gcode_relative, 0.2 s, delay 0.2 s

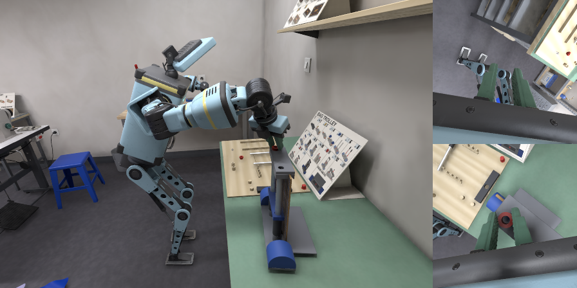R 524 -579 1091, 35 33 -88, 69 -72 0, 22. L 292 457 934, 20 -55 -81, 29 -76 58, 23. Base. Camera 337 -1248 1403, -1 91 -40, 100 -2 -7

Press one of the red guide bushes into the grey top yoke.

T1 G91 G1 X0.2 Y-0.4 Z0.1 A0.0 B0.0 C0.0 S0.0
